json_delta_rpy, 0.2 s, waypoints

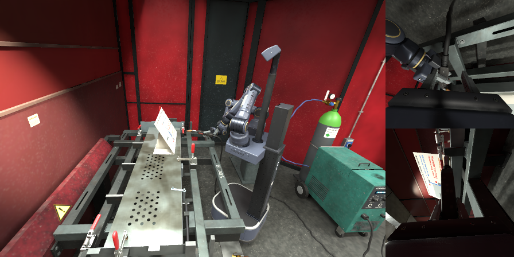R 497 32 68, 39 92 2, 4 0 -100, 29. L 388 -5 122, 50 15 -85, -37 93 -5, 58. Base. Camera -463 1313 836, 60 -69 -41, -74 -68 5

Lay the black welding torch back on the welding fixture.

{"right": {"position": {"x": -0.1, "y": 0.1, "z": 1.4}, "rotation": {"roll": -0.1, "pitch": 0.4, "yaw": -0.1}, "grip": 0.00}, "left": {"position": {"x": -0.1, "y": 0.0, "z": 0.1}, "rotation": {"roll": 0.0, "pitch": -0.1, "yaw": 0.0}, "grip": 0.32}, "base": {"forward": -0.1, "left": -0.1, "turn_left": 0.0}}
